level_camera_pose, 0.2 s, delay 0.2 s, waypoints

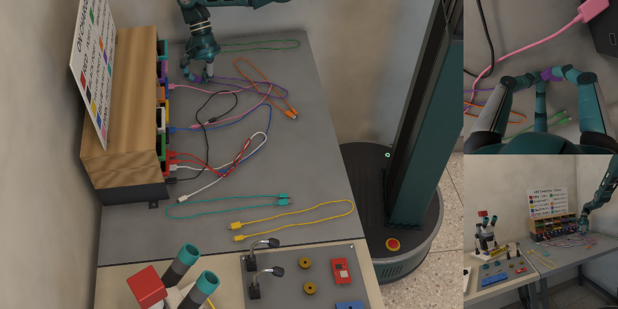R -151 1041 1125, -12 99 -3, -49 -3 87, 17, tips 0 -10 153, 27 15 153, -8 4 153. Base. Camera 1058, -5 78 62, 100 6 0
R462760531488599497451497587017t500500500i500500500m500500500 B500500500

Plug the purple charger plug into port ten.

R463759531489599497451497587001t500511496i500500501m507496497
